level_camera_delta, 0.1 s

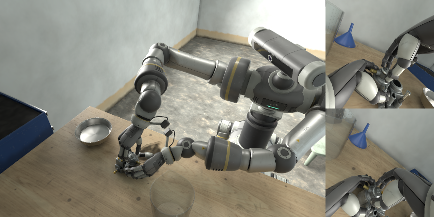R -92 588 478, -2 100 -2, -68 -3 -73, 31, tips 13 17 105, 20 61 105, 5 61 105, -8 33 55, -18 32 49. L -96 628 482, -87 34 34, 37 0 93, 55, tips 13 -13 104, 18 -79 105, 4 -80 104, -10 -70 102, -23 -72 92. Camera 669, 1 62 78, 100 -2 0

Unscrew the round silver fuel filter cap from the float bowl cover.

R499500499500551500501t500501499i500500500m500500500r500500500l500500500 L500500500500500500485t505459487i499532496m500519497r500504500l500500500
